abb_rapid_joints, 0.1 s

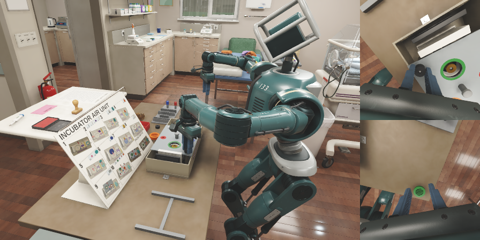R joints 89 88 -76 122 98 -101 14, 331 -388 156, 0 0 -100, 35 -94 0, 39. L joints 104 42 -106 114 -83 80 -71, 409 153 94, 0 0 -100, 64 -77 0, 23. Torso joints 372. Base. Camera 377 952 630, 7 -89 -45, -100 -9 2
T_ROB_R: MoveAbsJ [89.4,88.5,-75.8,122.2,97.5,-101.3,14.0], vmax, fine, tool0;
T_ROB_R: g_MoveTo 39.5;
T_ROB_L: MoveAbsJ [104.0,42.2,-105.8,113.5,-82.8,80.1,-70.9], vmax, fine, tool0;
T_ROB_L: g_MoveTo 23.3;
Set_torso [372.0];
Set_base [0.0,0.0,0.0];

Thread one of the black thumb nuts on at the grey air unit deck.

T_ROB_L: MoveAbsJ [102.5,42.4,-104.1,113.5,-83.5,81.2,-99.4], vmax, fine, tool0;
T_ROB_L: g_MoveTo 0.0;
Set_base [-0.1,-0.1,0.0];
